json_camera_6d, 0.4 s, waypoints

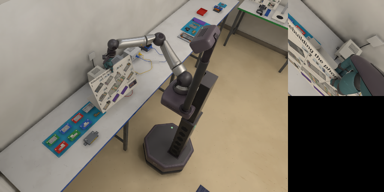R -249 -191 1724, 32 78 54, -83 -5 56, 0, tips 16 41 124, 21 54 125, 4 51 125, -13 46 121, -28 49 109. Base. Camera 1612, 8 -61 -79
{"arm": {"position": [-0.249, -0.191, 1.724], "rotation": [-0.463, 0.628, -0.625, -0.826, -0.051, 0.561], "gripper": 0.000, "thumb": [0.016, 0.041, 0.124], "index": [0.021, 0.054, 0.125], "middle": [0.004, 0.051, 0.125], "ring": [-0.013, 0.046, 0.121], "little": [-0.028, 0.049, 0.109]}, "base": [0.000, 0.000, 0.000]}

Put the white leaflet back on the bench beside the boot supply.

{"arm": {"position": [-0.249, -0.191, 1.723], "rotation": [-0.464, 0.626, -0.627, -0.825, -0.049, 0.562], "gripper": 0.001, "thumb": [0.013, 0.079, 0.100], "index": [0.019, 0.029, 0.112], "middle": [0.005, 0.042, 0.120], "ring": [-0.012, 0.043, 0.119], "little": [-0.028, 0.050, 0.109]}, "base": [-0.005, -0.083, 0.001]}
